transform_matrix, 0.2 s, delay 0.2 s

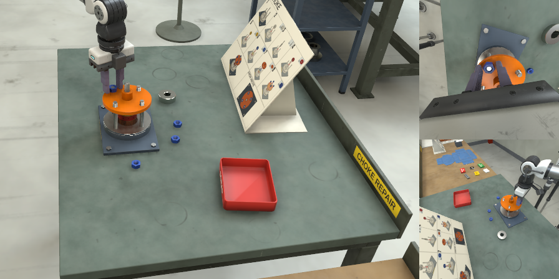R 646 -81 124, 0 0 -100, 96 27 0, 31. Base. Camera 327 -1217 896, 38 68 -62, 90 -42 10
matrix: -0.270 0.963 0.001 0.646 0.963 0.270 -0.004 -0.081 -0.004 -0.001 -1.000 0.124; gripper: 0.031
base: 0.000 0.000 0.000

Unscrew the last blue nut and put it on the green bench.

matrix: 0.630 0.777 -0.003 0.646 0.777 -0.630 -0.004 -0.081 -0.005 0.000 -1.000 0.124
